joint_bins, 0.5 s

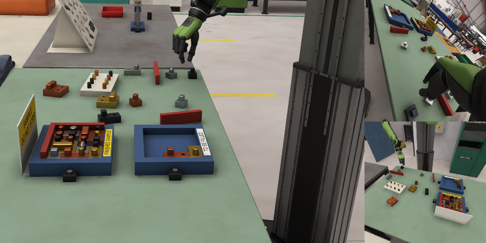R joints -56 59 116 -21 52, 234 -350 84, 0 -1 -100, 99 14 0, 8, tips 15 30 125, 15 63 126, 7 43 74, -10 40 66. Torso joints 932. Base. Camera 1268 947 558, -57 -72 -39, -79 61 4

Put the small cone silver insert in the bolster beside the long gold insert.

127 129 129 128 129 21 128 128 128 128 128 128 128 128 128 128 128 128 128 115 128 117
